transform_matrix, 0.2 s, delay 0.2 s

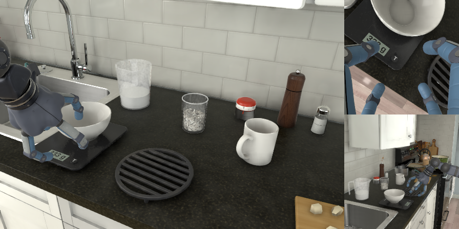R 464 85 1023, 54 10 -84, -4 -99 -14, 89, tips 0 -53 146, 52 0 146, 0 52 146, -52 0 146. Base. Camera 91 -353 1352, 80 38 -46, 44 -90 2
matrix: 0.843 -0.036 0.537 0.464 -0.106 -0.989 0.099 0.085 0.527 -0.140 -0.838 1.023; gripper: 0.089; thumb: 0.000 -0.053 0.146; index: 0.052 0.000 0.146; middle: 0.000 0.052 0.146; ring: -0.052 0.000 0.146
base: 0.000 0.000 0.000

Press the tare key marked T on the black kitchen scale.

matrix: 0.843 -0.035 0.537 0.464 -0.104 -0.990 0.099 0.086 0.528 -0.139 -0.838 1.023; gripper: 0.077; thumb: 0.000 -0.038 0.150; index: 0.047 0.001 0.150; middle: 0.000 0.047 0.150; ring: -0.047 0.001 0.150
